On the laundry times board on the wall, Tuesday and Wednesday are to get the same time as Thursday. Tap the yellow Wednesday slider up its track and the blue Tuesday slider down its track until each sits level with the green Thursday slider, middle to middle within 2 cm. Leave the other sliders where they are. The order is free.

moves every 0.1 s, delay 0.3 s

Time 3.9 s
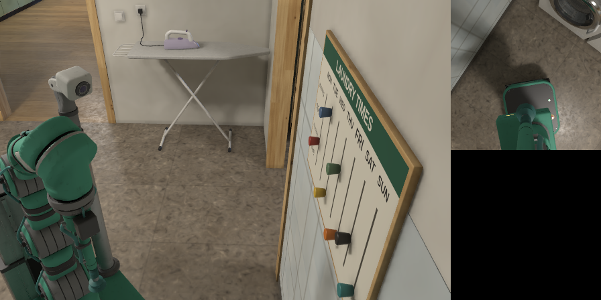C533 R440653366500600500427500432040e387630426

hold
R502499502499499498500
R507499507498498495500
R513498514496497492500
R521498520495495489500
R528497527494494486500
R532496532493494484500
R534494535493493483500
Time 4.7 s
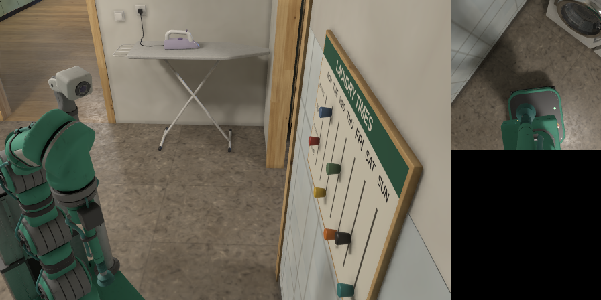C533 R446653372511599495431504428040e381630433

R536494536493493483500
R536494535494494484500
R533493534494494485500
R531493531495494486500
R530493530495494487500
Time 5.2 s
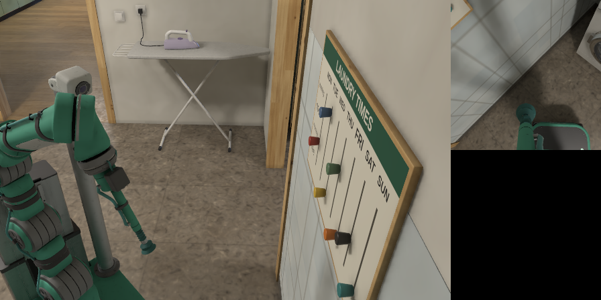C533 R465650391540590485442512419040e362633440

R530492529495494487500
R530491530495494487500
R530490530495495488500
R531489531495495488500
R533488533495494487500
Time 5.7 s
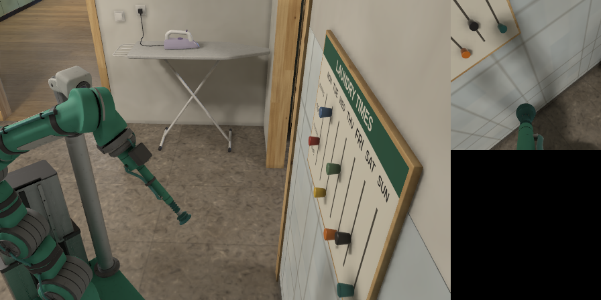C533 R482646409562576481455515412040e351636431

R534486534495493486500
R536484534495493485500
R536483535495494486500
R536482535494494486500
R537480534494493486500
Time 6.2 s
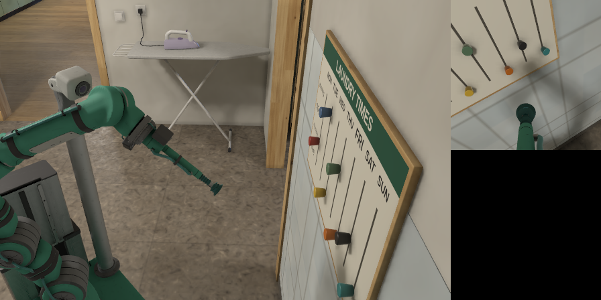C533 R500639427581556481468515407040e354636419

R536479533494493486500
R536477532494494486500
R536476532495494486500
R536476531495494486500
R535475530494494486500
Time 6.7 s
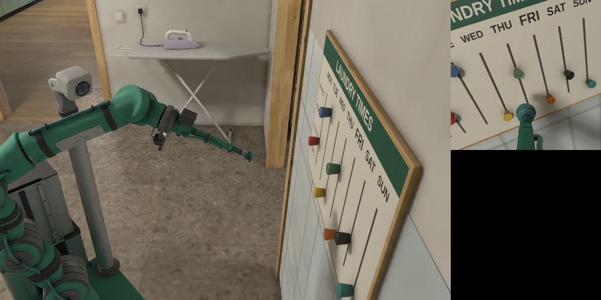C533 R519629445592535485480511403040e364634417

R534475528494494486500
R531476524495495488500
R526479520496495490500
R519483514497496492500
R512488508498498494500
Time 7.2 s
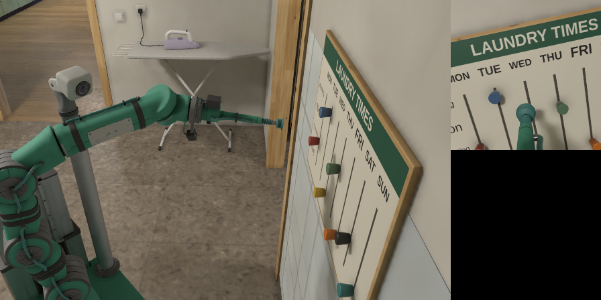C533 R540615463599509493493503400040e381631425

R505494503
hold
R499498498
hold
R503499502
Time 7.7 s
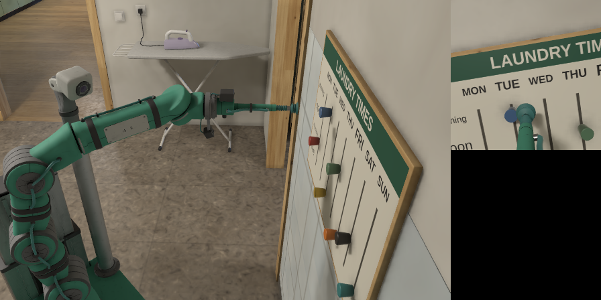C533 R546610468600500496496500400040e386631428

R514496510
R527494517
R537495518
R538495514
R532496507
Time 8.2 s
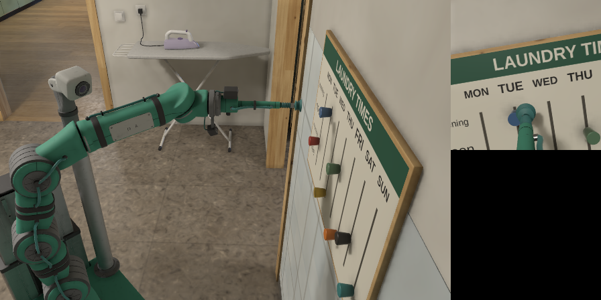C533 R551609471600501496496500400040e390631429

R523504502
R511526499
R502538499
R498519499
R499504499
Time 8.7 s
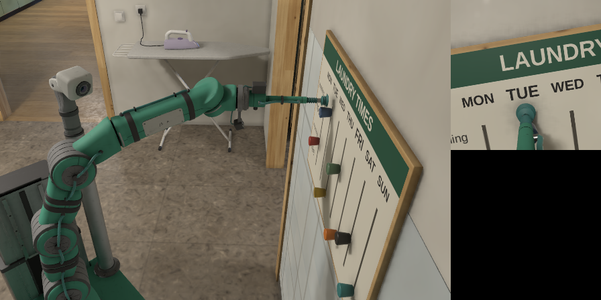C533 R568611477600501496496500400040e407634438

R499521499
R499536499
R497518499
R496495499
R497491499
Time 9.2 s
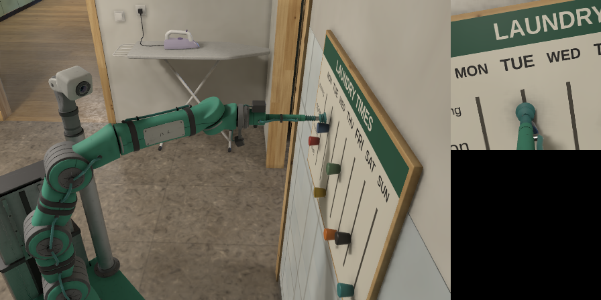C533 R568627477600500496496500400040e405635437

hold
R499499499
hold
hold
hold
R499498498
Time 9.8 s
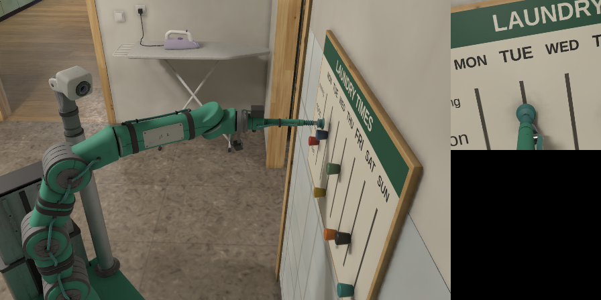C533 R567626477600500496496500400040e405635437

R498498498
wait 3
R485498496
R472502492e474494488
R473518488500502500500e476496489
R485540485500504500500e487501493
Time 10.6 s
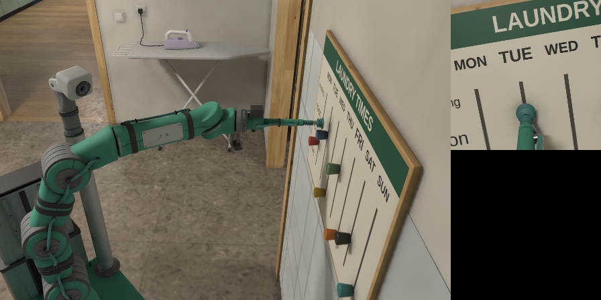C533 R566626477600500496496500400040e402635435

R493550484500504500500
R495550483500505500500
R497551483500505500500
R500552483500505500500
R502552482500505501500
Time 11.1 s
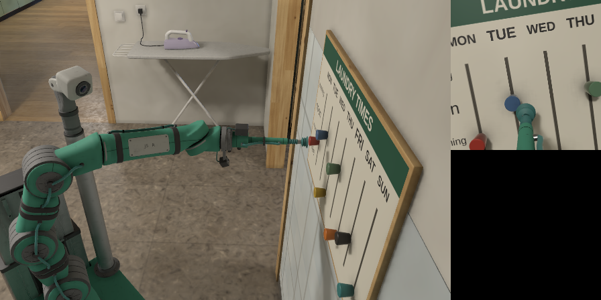C533 R556643470600500492492500400040e395635432

R505550483500505501500
R509547484500505500500
R514540486500505500500
R520521489
R523501492
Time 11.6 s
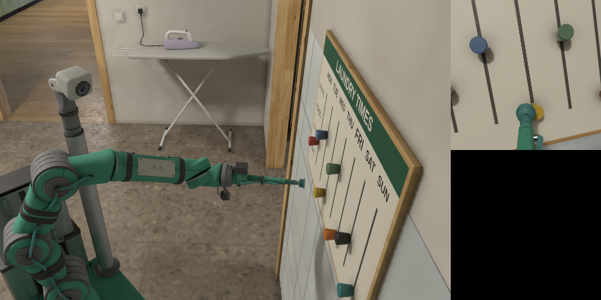C533 R557672461598500483483500402040e402640435

R514475495
R504458498
R498472499
R499494499
R500483499
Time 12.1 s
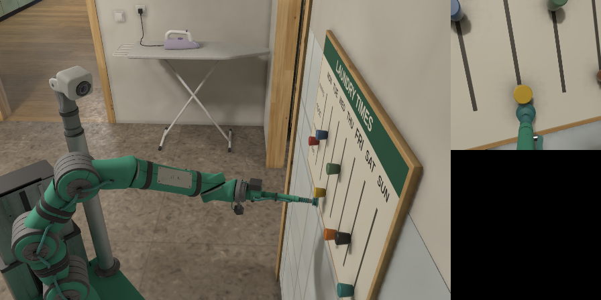C533 R567674456598500479479499402040e407641436

R499462499
R498473500
R499494500
R500483499
R499462499
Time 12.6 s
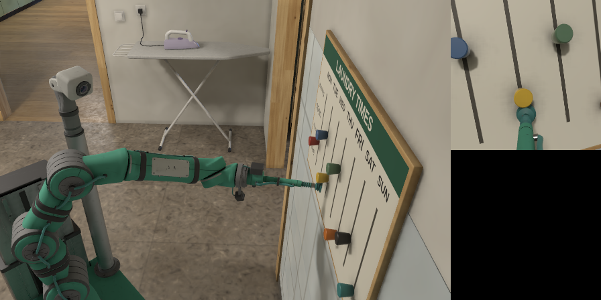C533 R566660456598500479479500402040e405639435

R498473499
R499495499
R500484499
R499462499
R497474499
